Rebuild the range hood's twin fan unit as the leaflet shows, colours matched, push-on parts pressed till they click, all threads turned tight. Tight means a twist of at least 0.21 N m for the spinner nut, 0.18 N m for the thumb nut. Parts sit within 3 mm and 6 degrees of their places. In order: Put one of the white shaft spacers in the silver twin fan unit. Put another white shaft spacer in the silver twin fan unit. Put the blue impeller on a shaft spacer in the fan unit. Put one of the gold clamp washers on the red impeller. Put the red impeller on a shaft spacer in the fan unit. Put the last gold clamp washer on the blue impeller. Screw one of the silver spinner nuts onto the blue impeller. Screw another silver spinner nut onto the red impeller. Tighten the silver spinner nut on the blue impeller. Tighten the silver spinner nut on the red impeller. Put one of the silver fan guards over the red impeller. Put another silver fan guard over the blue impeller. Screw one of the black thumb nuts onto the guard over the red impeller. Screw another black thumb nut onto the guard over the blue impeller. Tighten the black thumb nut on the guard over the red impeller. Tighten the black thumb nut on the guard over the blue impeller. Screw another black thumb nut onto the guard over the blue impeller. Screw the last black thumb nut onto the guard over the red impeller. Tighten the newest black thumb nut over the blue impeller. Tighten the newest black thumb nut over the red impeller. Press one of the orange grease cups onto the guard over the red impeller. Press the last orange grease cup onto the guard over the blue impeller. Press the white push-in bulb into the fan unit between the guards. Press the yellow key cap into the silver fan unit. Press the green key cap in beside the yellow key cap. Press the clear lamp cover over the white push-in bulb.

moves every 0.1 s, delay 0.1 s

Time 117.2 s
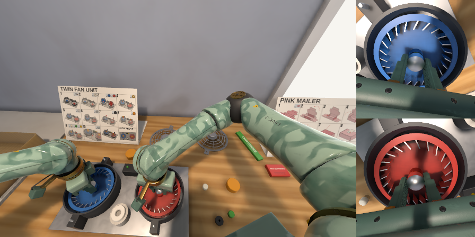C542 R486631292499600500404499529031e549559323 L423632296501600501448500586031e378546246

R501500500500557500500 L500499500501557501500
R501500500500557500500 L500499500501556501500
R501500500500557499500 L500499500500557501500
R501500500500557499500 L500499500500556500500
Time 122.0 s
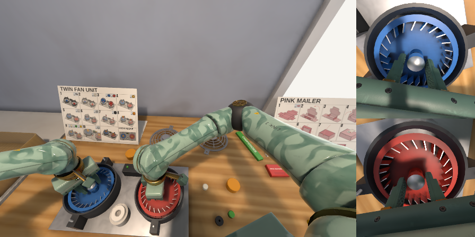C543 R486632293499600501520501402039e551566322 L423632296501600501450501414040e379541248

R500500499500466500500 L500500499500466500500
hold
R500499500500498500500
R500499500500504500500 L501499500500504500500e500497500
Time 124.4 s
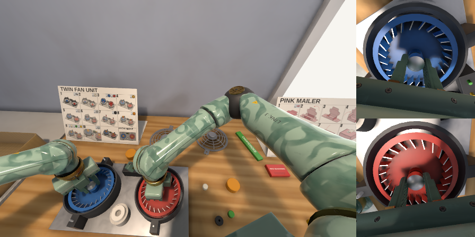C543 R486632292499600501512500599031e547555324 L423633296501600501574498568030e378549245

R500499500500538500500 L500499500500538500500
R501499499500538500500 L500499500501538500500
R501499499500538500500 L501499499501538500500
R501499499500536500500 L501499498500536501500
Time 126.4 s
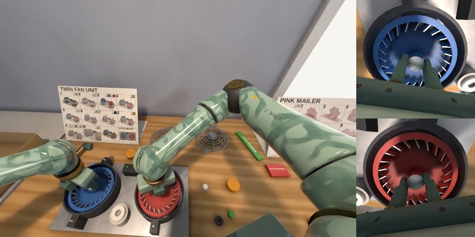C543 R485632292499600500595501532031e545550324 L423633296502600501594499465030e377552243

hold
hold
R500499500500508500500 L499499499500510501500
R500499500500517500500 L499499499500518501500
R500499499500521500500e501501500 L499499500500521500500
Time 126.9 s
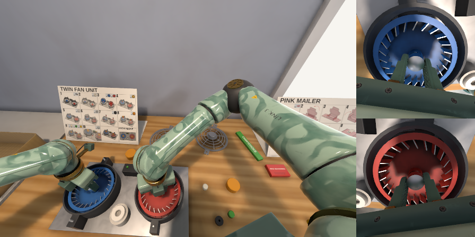C543 R485632292499600500598501521030e545550324 L423633296501600501589500454030e377552243

R500500499500519500500 L499499500500520500500
R500500499500513500500 L499499500500514501500
hold
hold
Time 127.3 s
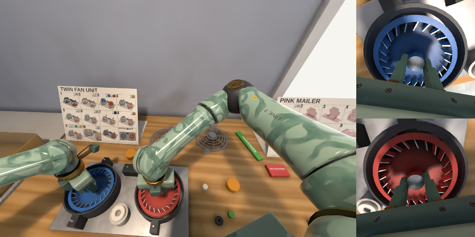C543 R485632292499600500600501504030e545550324 L423633296501600501579500439031e377553243

R500500500500501500510 L499500500500502500510
R500500500500501500509 L499500500500501500508
hold
hold
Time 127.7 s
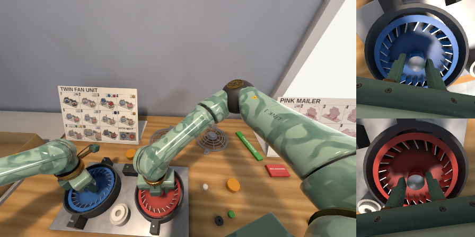C543 R486632292499600500600501503039e545550324 L423633296501600501579500438039e377553243

hold
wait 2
R501490499 L501492499
R501480500 L501485499
R503469503500499500500 L501481499
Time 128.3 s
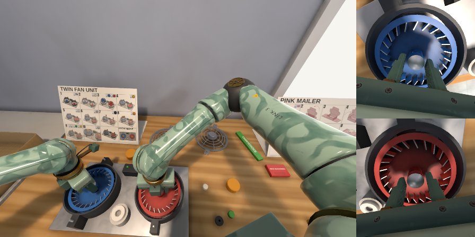C543 R486629292499600500600501503039e545549324 L423631296501600501578500438039e377552243

R508464508500497500523 L501481499500498500500
R519471521500491500500 L501482499500490500500
R530484533500484500500 L500482500500480500500
R537493542500480500500 L501481500500474500500
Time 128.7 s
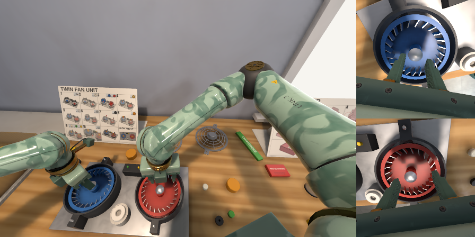C542 R491617299499600501599501513062e552539326 L423623296501600501584500446039e376548243

R540497546500479499500 L501480500500473500500
R541498547500478499500 L500485500500479500500e500485501
R542497547500478500500 L500491499500487500500e500491500
R542497547500478500500 L500495499500494500500e501496501
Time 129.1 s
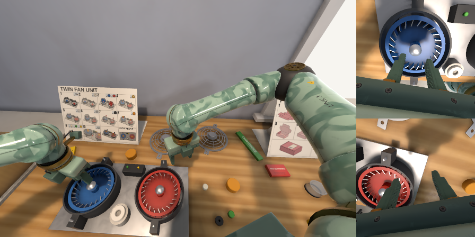C543 R509615318499600500590501543062e575540324 L423616296501600502597499478039e376542242

R542497547501478499500
R541498547501478499500
R541498547501478500500 L500500500
R541498547501478500500
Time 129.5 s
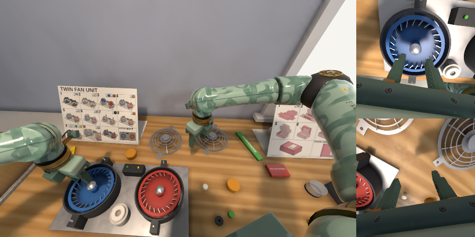C543 R529614340499600500569501572062e596543317 L423615296501600502598499481039e376541242

R541497547501478499500
R541497546501478499500
R539499544501480499500
R531506536501484500500
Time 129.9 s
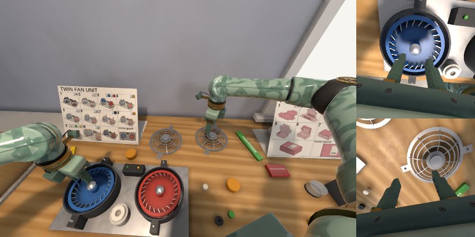C543 R547613360500600500543500590062e601545314 L423615296501600502598499481039e376541242

R522514526501488500500
R512517514501493499500
R504514506501497499500
R500508501
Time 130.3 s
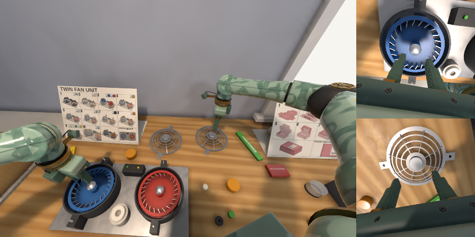C543 R553619366500600499532501595062e601548314 L423615296501600502598499481039e376541242

R499503500
hold
hold
hold
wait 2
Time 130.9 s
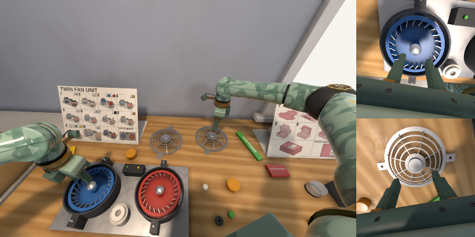C543 R553620367500600500532500595062e600549315 L423615296501600502598499481039e376541242

R499499499
hold
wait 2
R501508500
R500518500
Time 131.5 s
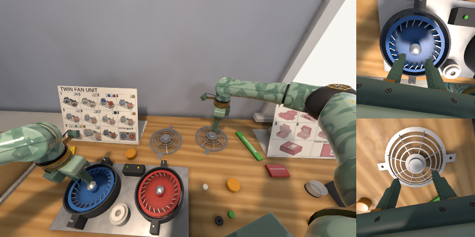C543 R553620367500600500532500595062e600549315 L423615296501600502598499481039e376541242

R500529500
R500535499
R500534499
R500529500
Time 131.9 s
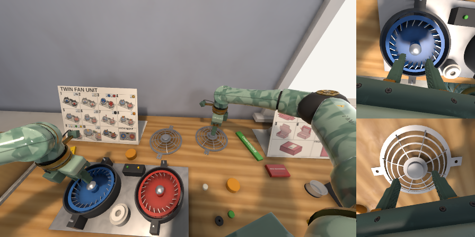C543 R553633367500600499532500595062e597556315 L423615296501600502598499481039e376541242

R500520500
R500511499
hold
R500500500
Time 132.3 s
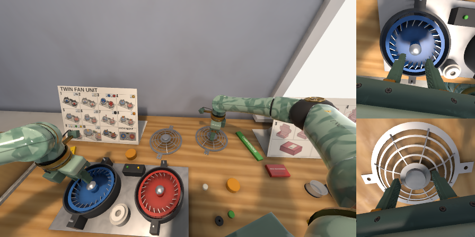C543 R553641367500600500532500595062e596559315 L423615296501600502598499481039e376541242

hold
R500499500500500500460
R500500499500500500460
R500500499500500500460
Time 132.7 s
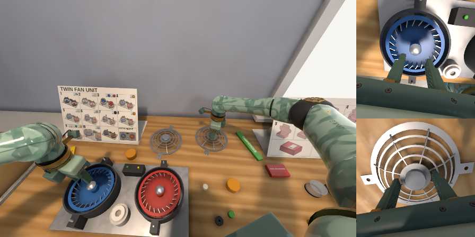C543 R553641367500600500532500595039e596559315 L423615296501600502598499481039e376541242

R500500499500500500490
R500500500500500500490
R500500500500500500490
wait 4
R500491499
R500480499
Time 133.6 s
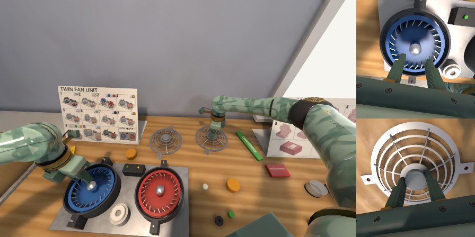C543 R553641367500600500532500595039e596559315 L423615296501600502598499481039e376541242

R498464498
R494454492500499500500
R483457480500497500500e509478498
R472467467500495500500e504482500
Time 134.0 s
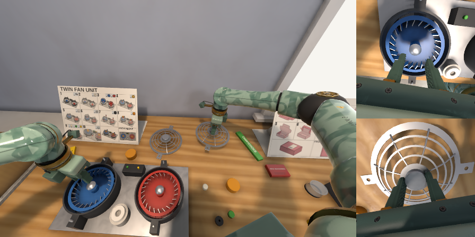C543 R552628365500600501532499595039e599553315 L423615296501600502598499481039e376541242

R464479458499494500500e499487502
R460487453499494500500
R458491452499493500500
R458492452499493500500
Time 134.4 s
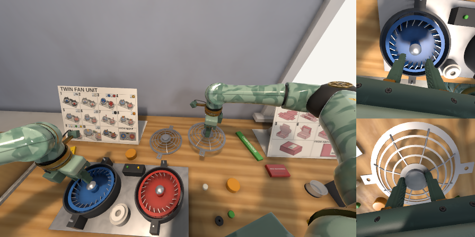C543 R535617347500600502523498597039e598547316 L423615296501600502598499481039e376541242

R458491451499493500500
R458491451499493501500
R458491451499493501500
R459491451499494500500
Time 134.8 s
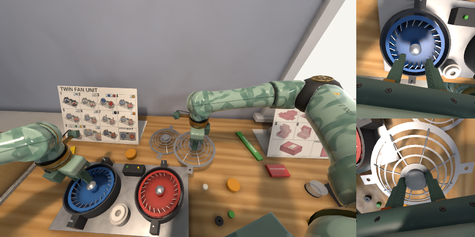C543 R519614330500600501514499599039e590546320 L423615296501600502598499481039e376541242

R459492451499494500500
R459491452500493500500
R459491452500493500500
R461493454499494500500
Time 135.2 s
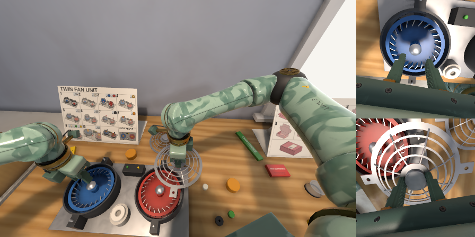C543 R499610307500600501503499600039e564542326 L423615296501600502598499481039e376541242

R468501462499495501500
R476510472500496501500
R487515484
R495514493
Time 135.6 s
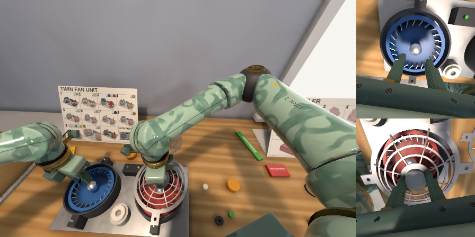C543 R487611294499600501497499600039e551542325 L423615296501600502598499481039e376541242

R499508498
hold
hold
R501503500500499500500
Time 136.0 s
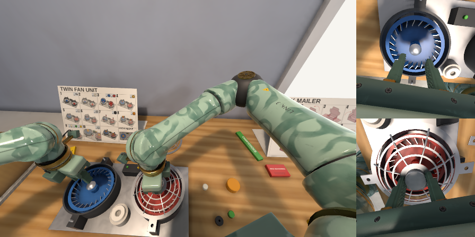C543 R486615292499600501497499600039e548545325 L423615296501600502598499481039e376541242

R501507500
R501508500
R500506500
R500504499
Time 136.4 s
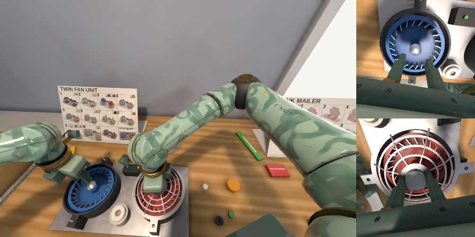C543 R486618292499600501496499600039e549547325 L423615296501600502598499481039e376541242

R500503499
hold
R501500500
hold
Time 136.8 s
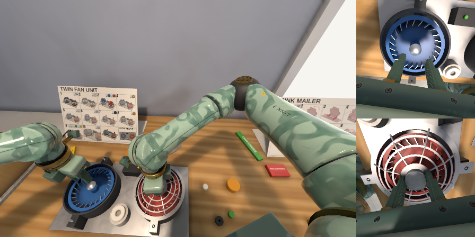C543 R486620292499600501496499600039e548548325 L423615296501600502598499481039e376541242

hold
R500503499
R499507499
R499507499
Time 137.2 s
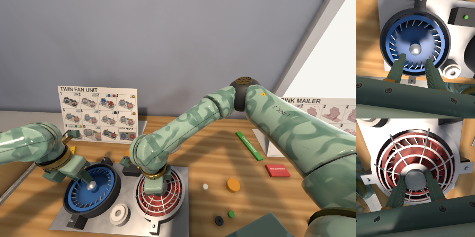C543 R486622292499600501496499600039e548550325 L423615296501600502598499481039e376541242

R500505499500500500519
hold
hold
hold
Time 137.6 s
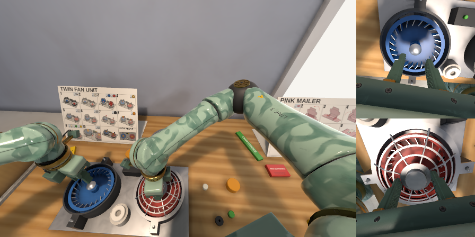C543 R486623292499600501496499600058e548551325 L423615296501600502598499481039e376541242

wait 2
R501493500
R501487500500501500500
R500485500
R501485500
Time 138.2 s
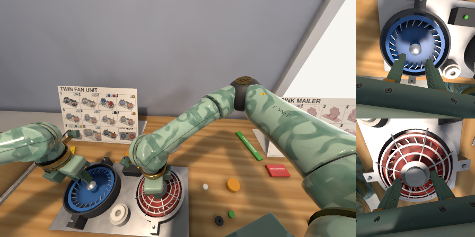C543 R486619292499600501497499600058e548549325 L423615296501600502598499481039e376541242

R506481503500502500500
R514477507500505500500
R528481514500511500500e535486503
R541488521500516500500e550492501
